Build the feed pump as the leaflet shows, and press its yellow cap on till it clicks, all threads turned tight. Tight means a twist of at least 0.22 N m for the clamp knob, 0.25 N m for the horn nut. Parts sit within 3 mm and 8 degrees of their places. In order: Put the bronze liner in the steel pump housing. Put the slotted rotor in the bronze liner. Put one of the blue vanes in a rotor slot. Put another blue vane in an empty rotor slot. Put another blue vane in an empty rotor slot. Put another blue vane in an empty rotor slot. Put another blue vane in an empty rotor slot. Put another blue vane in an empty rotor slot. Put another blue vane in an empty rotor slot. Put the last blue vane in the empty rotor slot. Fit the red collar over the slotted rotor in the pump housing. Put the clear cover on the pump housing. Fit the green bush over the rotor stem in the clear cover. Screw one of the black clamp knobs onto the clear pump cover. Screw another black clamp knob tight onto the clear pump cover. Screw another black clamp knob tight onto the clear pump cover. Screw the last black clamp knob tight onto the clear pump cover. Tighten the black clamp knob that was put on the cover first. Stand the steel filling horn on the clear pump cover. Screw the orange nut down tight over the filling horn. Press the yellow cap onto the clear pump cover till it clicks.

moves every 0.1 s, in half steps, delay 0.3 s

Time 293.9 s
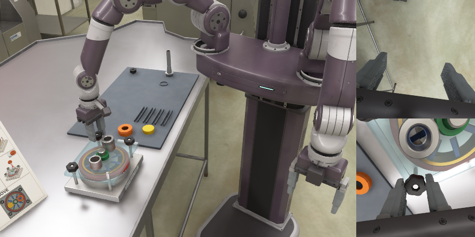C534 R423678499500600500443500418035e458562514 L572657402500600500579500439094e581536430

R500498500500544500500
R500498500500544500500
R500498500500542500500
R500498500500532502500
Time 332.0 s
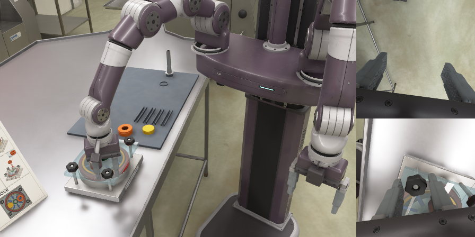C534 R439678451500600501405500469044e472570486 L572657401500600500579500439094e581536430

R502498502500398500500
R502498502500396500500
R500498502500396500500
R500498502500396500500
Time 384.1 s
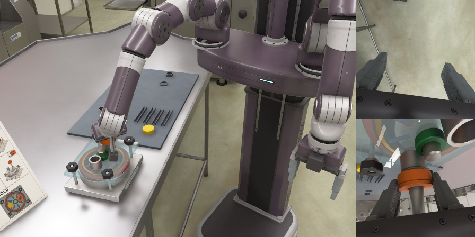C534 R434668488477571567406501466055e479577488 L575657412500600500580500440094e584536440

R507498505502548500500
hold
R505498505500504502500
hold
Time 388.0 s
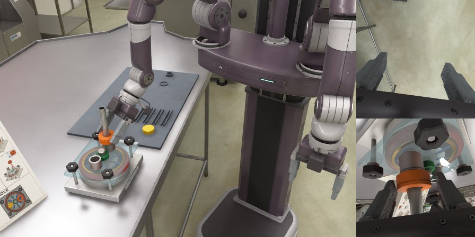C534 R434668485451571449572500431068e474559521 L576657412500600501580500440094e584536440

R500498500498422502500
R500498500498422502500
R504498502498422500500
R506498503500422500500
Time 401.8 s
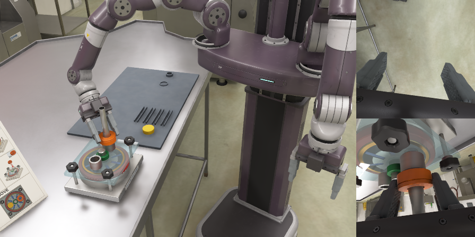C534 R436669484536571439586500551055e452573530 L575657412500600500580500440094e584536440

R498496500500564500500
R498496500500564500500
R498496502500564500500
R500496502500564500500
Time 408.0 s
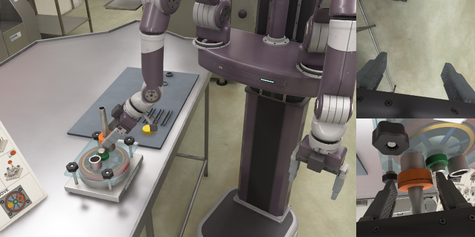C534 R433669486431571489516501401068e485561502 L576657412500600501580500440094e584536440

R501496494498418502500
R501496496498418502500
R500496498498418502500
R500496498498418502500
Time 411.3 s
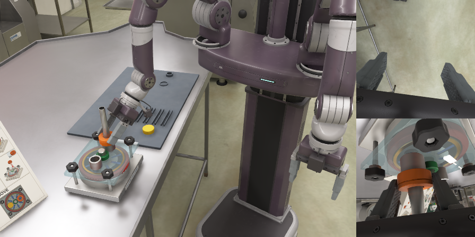C534 R433670485441571461556501417055e477561517 L576657412500600500580500440094e584536440

R501498504498564500500
R501498504498556500500
R504498502498540502500
R504498502498528502500
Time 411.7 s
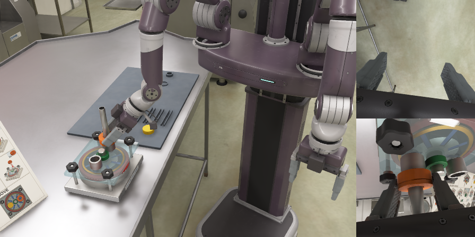C534 R433670486430571494510501401055e484561505 L576657412500600500580500440094e584536440

R504498502498526502500
R504498502498526502500
R504498502498524502500
R504498502498524502500
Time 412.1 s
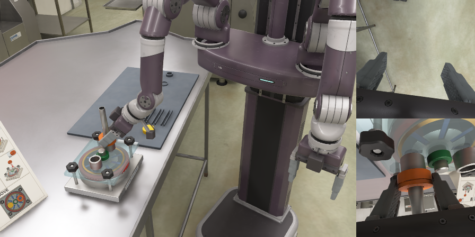C534 R433670486431571515480501402055e486563497 L575657412500600500580500440094e584536440

R504500502498526502500
R504500502498526502500
R504500502500524502500
R504498502500524502500
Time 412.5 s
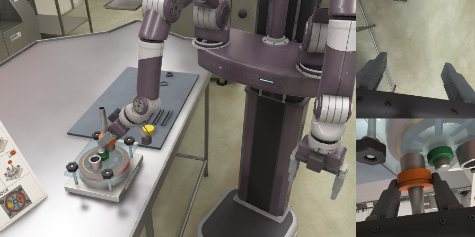C534 R433670487435571528462501408055e486564493 L575657412500600500580500440094e584536440

R504498502498526502500
R506500503498524502500
hold
R502498502500500500500
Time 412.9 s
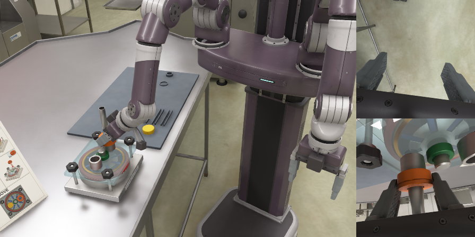C534 R433670487441571539446501416055e485567491 L575657412500600500580500440094e584536440

hold
hold
hold
hold
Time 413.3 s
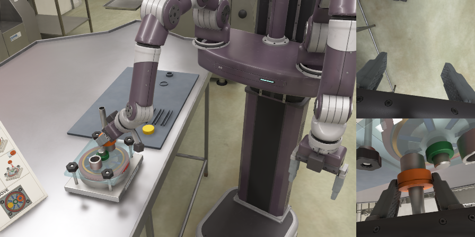C534 R433670487443571542442501419055e485568490 L575657412500600500580500440094e584536440

R502498502500504500500
R502498502500508500500
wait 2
R502498502498508500500
hold
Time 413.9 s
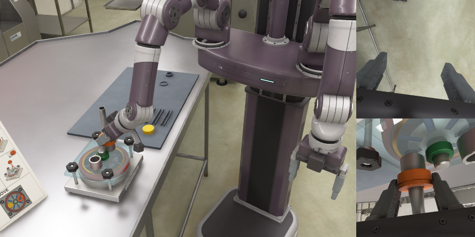C534 R433670487443571542441501419055e485568490 L576657412500600500580500440094e584536440

hold
R502498502500508500517
hold
R502498502
R501498504
R502496502498488500500
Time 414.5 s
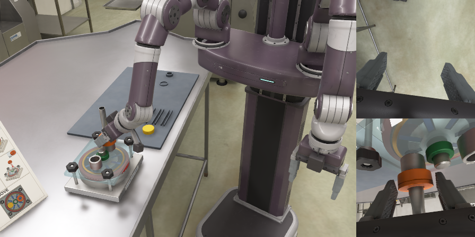C534 R433670487444571543440501420072e485568490 L576657412500600500580500440094e584536440

R504490497498464502500
R509486495500450502500
R512486498500444500500
R512486500500444500500
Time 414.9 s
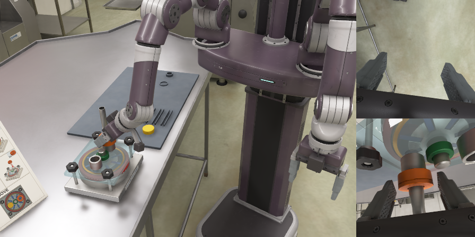C534 R433669487441571539445500417072e485567490 L575657412500600501580500440094e584536440

R512486502500444500500
R512488504500444500500
R513488506500444500500
R511486507500442500500
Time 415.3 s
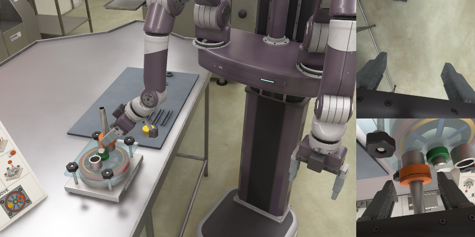C534 R436666486430570512484500401072e488560496 L576657412500600501580500440094e584536440

R509486509500442500500
R508488513500444500500
R506488515500444500500
R505488511500456500500
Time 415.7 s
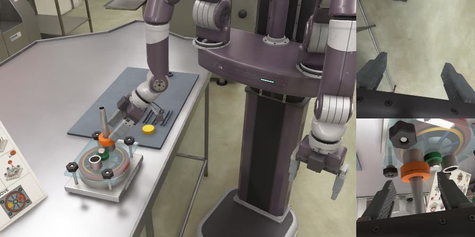C534 R438664487432571482526500404072e488555506 L576657412500600501580500440094e584536440

R503494506500478500500
hold
hold
hold
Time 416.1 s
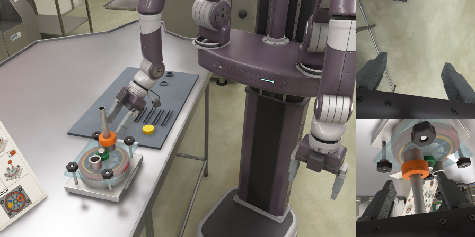C534 R440662490442571460558500418072e483552519 L575657412500600500580500440094e584536440

hold
hold
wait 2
R500498502
hold
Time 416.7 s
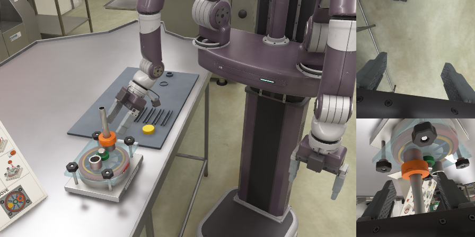C534 R440662490443571459558500419072e482552520 L575657412500600500580500440094e584536440

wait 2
R501478504500500498494
R503462504505500495500
R507464505512500485500
R511478507517500476500
R513494510520500470500
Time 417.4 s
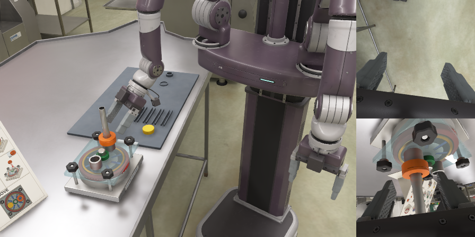C534 R440660490443571459558500419068e483551521 L575657412500600501580500440094e584536440

R515506512522500469500
R515512512524500469500
R515512512522500469500
R517510512522496469500
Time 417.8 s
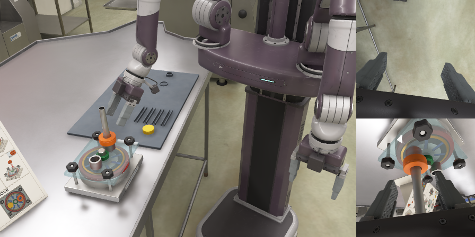C534 R442655491455584468558500419066e486541523 L576657412500600500580500440094e584536440

R517510512522494469500
R517508512522488471500
R517508512521484475500
R517510512519478480500
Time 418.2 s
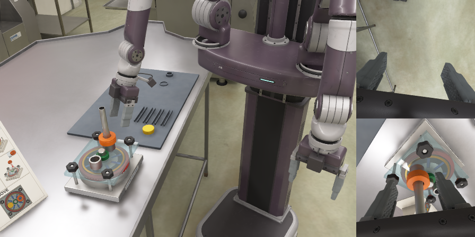C534 R445658494477596483560501420066e483540521 L575657412500600500580500440094e584536440

R517512512514470486500
R517514512507466493500
R517516512502464498500
R517518512500464500500
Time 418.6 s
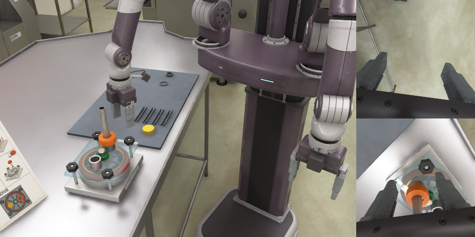C534 R448660496497600498569501428066e479543518 L575657412500600500580500440094e584536440

R515522510498466500500
R511530507498476500500
R505532505500488500500
R502520502
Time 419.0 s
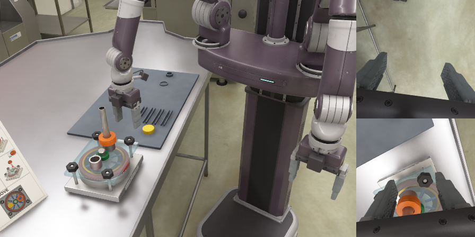C534 R452664498500600501586500449066e478545517 L576657412500600500580500440094e584536440

R502506502
hold
R502498502
B499500500
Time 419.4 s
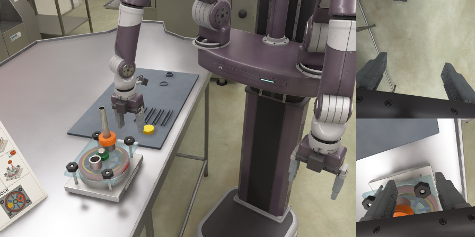C534 R453670499501600500591500459066e476549516 L575657412500600500580500440094e584536440

B492497500
B478492500
B464487500
B454484499
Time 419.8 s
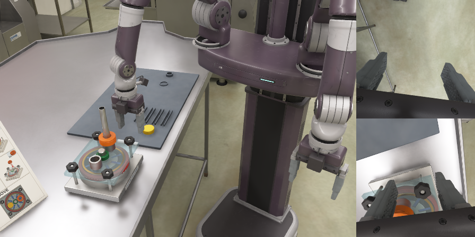C534 R453670499501600500591500459066e476549516 L576657412500600500580500440094e584536440

B449482499
B451482500
B458485500
B470490499
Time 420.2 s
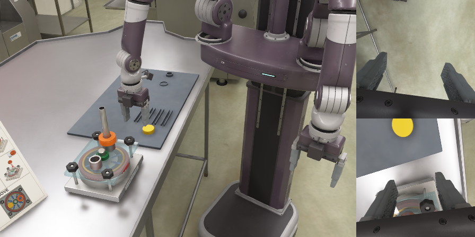C534 R458670513501600501591500459066e481549530 L580657426500600501580500440094e589536455

B485495500
hold
hold
hold
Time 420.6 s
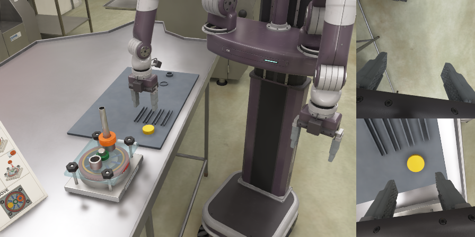C534 R464670533500600500591499459066e487549548 L586656446500600500580500440094e594536473

hold
hold
hold
hold
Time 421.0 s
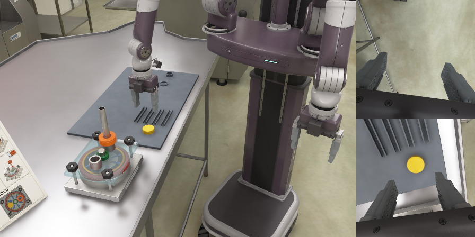C534 R463670532501600501591500459066e487549549 L586657445500600501580500440094e595536473

hold
hold
R502518500
R502540502500500500496
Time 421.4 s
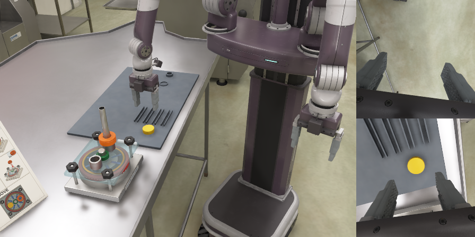C534 R464670533501600500591500459066e487549549 L586657446500600500580500440094e595536474

R500560500
R500574500
R500578500
R500572500
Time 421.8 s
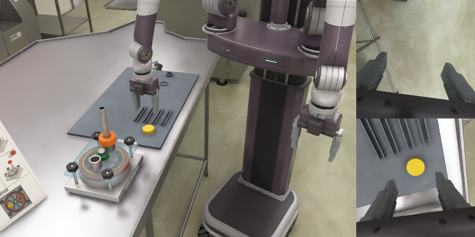C534 R464675533501600501591500459062e485553548 L586657446500600500580500440094e595536474

R500554500
R502538500
R502518500
R502504502
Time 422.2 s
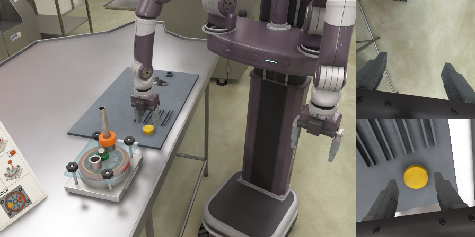C534 R464691532501600501591499459062e481567545 L586657446500600500580500440094e595536474

hold
R500498502500500500460
R500498500500500500460
R500498500500500502460
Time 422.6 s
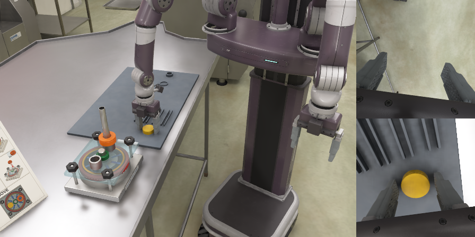C534 R464696532501600501591500459062e480572544 L586657446500600500580500440094e595536474

R502498502500500500490
R502498502498500500490
R500498500498500500490
R500498502500500500500
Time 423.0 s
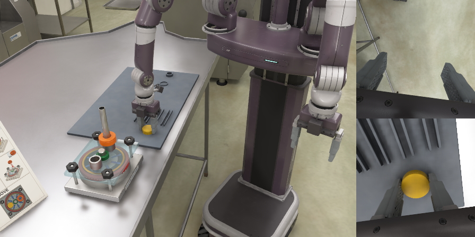C534 R463696532500600501591500459045e480572544 L586657446500600500580500440094e595536474

hold
hold
R502498500
hold
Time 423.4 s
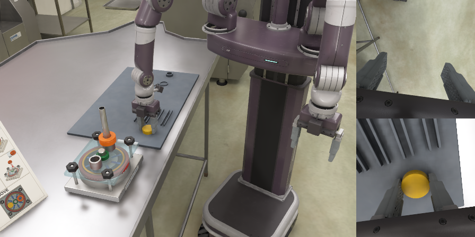C534 R463696532501600500591499459045e479572544 L586657446500600500580500440094e595536474

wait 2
R502480502
R500458502
R498434500500502500500
R497414496
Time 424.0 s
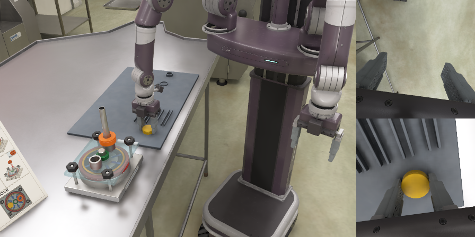C534 R464696532501600500591499459045e480572544 L586657446500600500580500440094e595536474

R491400489500506500500
R488398484500510498500
R481400477502512498500
R475404473502514498500
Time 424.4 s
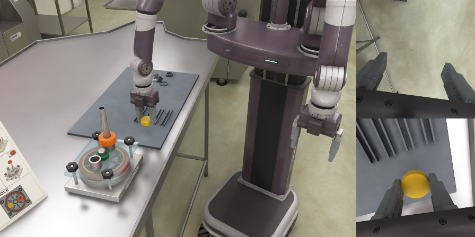C534 R463683531500600500591500458045e483560546 L586657446500600501580500440094e595536474

R466406463500520498500
R463410459500524500500
R458416454500526500500
R454422450500528500500
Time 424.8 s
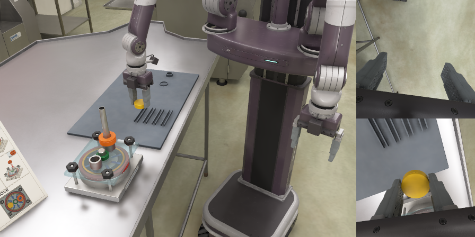C534 R459661527500600500587500450045e488545549 L586657446500600501580500440094e595536474

R452428447500528500500
R456434450500528500500
R467448461498522500500
R479466477498514500500
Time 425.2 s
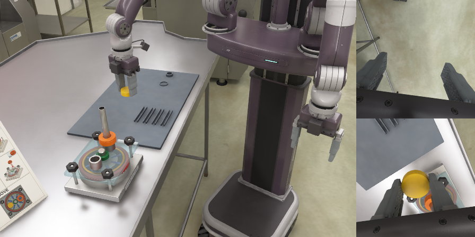C534 R449643517500600501575500434045e490540548 L586657446500600500580500440094e595536474

R489484489
R496494498
hold
hold
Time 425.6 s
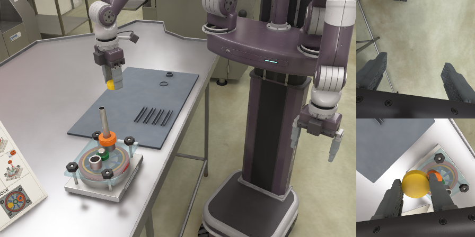C534 R442632508501600500564500423045e488540546 L586657446500600500580500440094e595536474

B501500500
B507503500
B519507500
B532511500
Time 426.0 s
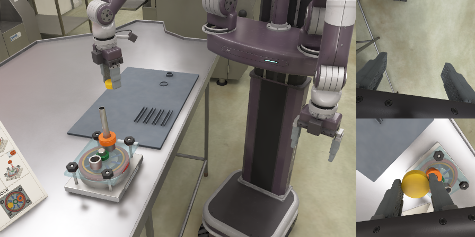C534 R441631507501600500563500423045e488541546 L586657446500600500580500440094e595536474

B542515500
B549518500
B552519500
B551519500
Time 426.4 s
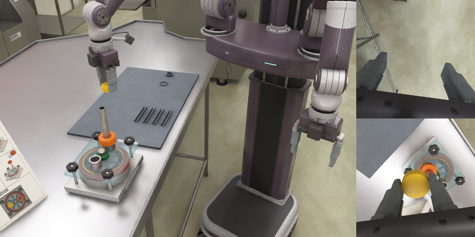C534 R438631499500600499563499423045e485541538 L583656437500600500580500440094e592536466

B547517500
B538514500
B526510500
B514505500
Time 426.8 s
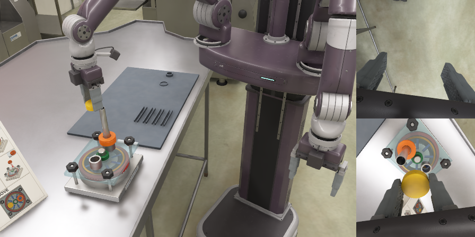C534 R431632474501600500563500423045e479541515 L576657412500600501580500440094e586536444

hold
hold
hold
hold
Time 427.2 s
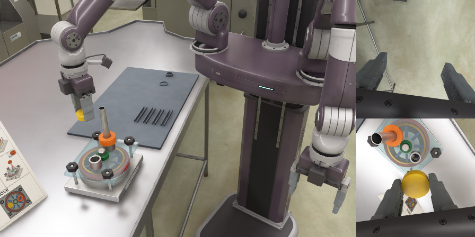C534 R428632464501600501563500423045e475540503 L573657402500600501580500440094e582536431

hold
hold
hold
hold
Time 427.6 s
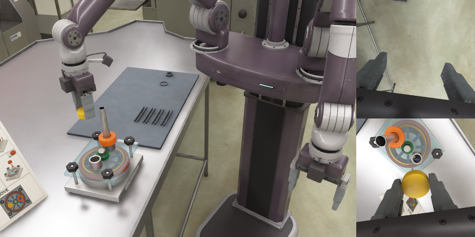C534 R428631465501600500563500423045e475541503 L573657403500600500580500440094e582536431

R502518502
R502542500500502500500
R502570498
R500590498
